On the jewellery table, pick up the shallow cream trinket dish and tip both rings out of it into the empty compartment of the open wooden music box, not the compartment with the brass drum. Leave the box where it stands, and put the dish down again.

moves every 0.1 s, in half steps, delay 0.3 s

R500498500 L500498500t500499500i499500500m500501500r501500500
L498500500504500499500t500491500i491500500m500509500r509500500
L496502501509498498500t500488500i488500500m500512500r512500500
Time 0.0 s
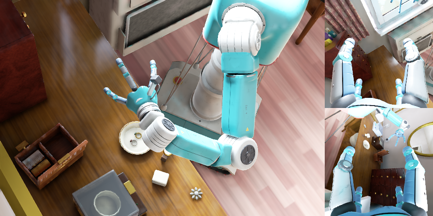C567 R527815527489540409408461494126t500427623i572500623m500572623r428500623e578838609 L509822407464531588582466546126t500573623i573500623m500427623r427500623e588846365

L489504502517496496500t500489500i489500500m500511500r511500500
L485508503525494491500t500491500i489500500m500511500r511500500
L483510502529492488500t500494500i489500500m500511500r511500500
L481508504533490489500t500495500i489500500m500511500r511500500
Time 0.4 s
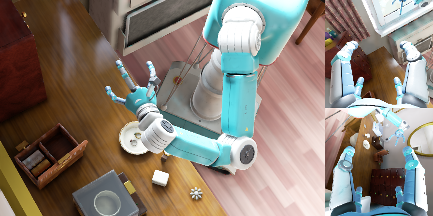C567 R527815527489540409408461494126t500427623i572500623m500572623r428500623e578838609 L508823407463527589581463545113t500563623i563500624m500437624r437500624e587847366

L478508505534490487500t500495500i489500500m500511500r511500500
L476508505534490485500t500494500i489500500m500511500r511500500
L476506505534490485500t500493500i489500500m500511500r511500500
L478504505534490485500t500492500i488500500m500512500r512500500
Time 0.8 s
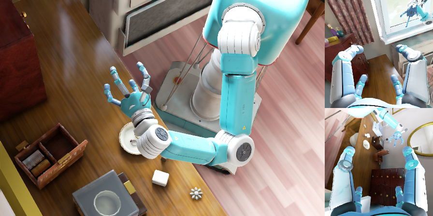C567 R527815527489540409408461494126t500427623i572500623m500572623r428500623e578838609 L504825408459510591575447540093t500555624i551500623m500449623r449500623e587853371

L479502503533490483500t500491500i488500500m500512500r512500500
L479502503533488483500t500491500i495500500m500505500r505500500
L479502503533488483500t500489500i495500500m500505500r505500500
L479500503531490483500t500494499i498500499m500502499r502500499
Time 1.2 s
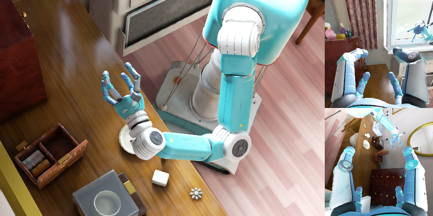C567 R527815527489540409408461494126t500427623i572500623m500572623r428500623e578838609 L499826409453492588566430529073t500547624i539500624m500461624r461500624e587860377

L478500505531490481500t500493498i486500496m500514496r514500496
L479502503531488481500t500496500i498500500m500502500r502500500
L479504503529488480500t500494499i492500498m500508498r508500498
L479504501530488478500t500485496i484500494m500516494r516500494
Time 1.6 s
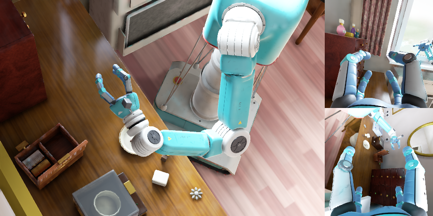C567 R527815527489540409408461494126t500427623i572500623m500572623r428500623e578838609 L494826409444479580553417515056t500537623i533500623m500467623r467500623e588864382

L479504501530488478500t500498500i499500500m500501500r501500500
L481506502530486478500t500502501i508500502m500492502r492500502
L481508502528486478500i513500504m500487504r487500504
L481508502528486478500
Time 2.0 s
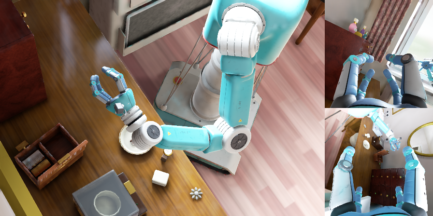C567 R527815527489540409408461494126t500427623i572500623m500572623r428500623e578838609 L488827409433471569539408499033t500526621i520500620m500480620r480500620e590867386

L481510502528486478500
L483514502528486478500
L485516503526484477500e519482480
L487520501526484477500
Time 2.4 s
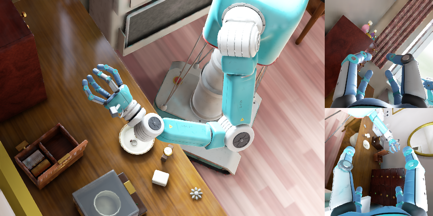C567 R527815527489540409408461494126t500427623i572500623m500572623r428500623e578838609 L484830410422470555524405482048t500531623i531500623m500469623r469500623e593867388

L487522501526484477500
L487524503526482475500
L491526504524482475500
L495530503524482477500
